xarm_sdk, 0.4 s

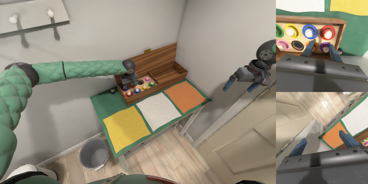R 563 -479 343, 0 0 -100, 0 100 0, 110. L 761 83 122, 11 2 -99, -36 93 -2, 51. Base. Head 2 50. Camera 141 0 813, 64 2 -77, 3 -100 0
right.set_servo_cartesian([562.9, -479.4, 343.5, 179.8, -0.1, 180.0])
right.set_gripper_position(850)
left.set_servo_cartesian([761.4, 83.1, 122.2, -178.9, 6.4, -158.7])
left.set_gripper_position(390)
base.move(0.0, 0.0, 0.0)
head.move(2.0, 50.0)

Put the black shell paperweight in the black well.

right.set_servo_cartesian([563.0, -479.6, 343.4, 179.8, -0.2, 180.0])
left.set_servo_cartesian([750.6, 147.7, 124.3, -179.1, 14.6, -172.1])
